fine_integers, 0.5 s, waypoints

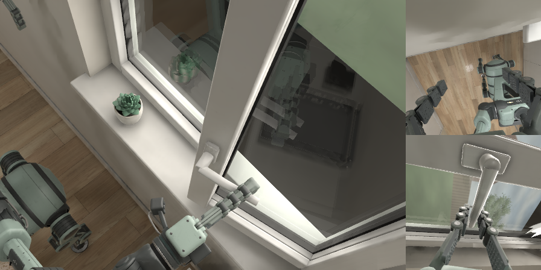R 506 -644 438, 99 -10 12, -12 -2 99, 18. L 467 215 145, 0 0 -100, 0 -100 0, 116. Camera 260 -694 1140, 34 23 -91, 72 -68 9
50608,-64419,43799,11831,10366,12147,1806,46671,21478,14495,31413,0,7,11600

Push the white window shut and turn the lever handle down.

50597,-64444,43729,11841,10362,12136,30,46667,21478,14495,31413,-4,17,11600
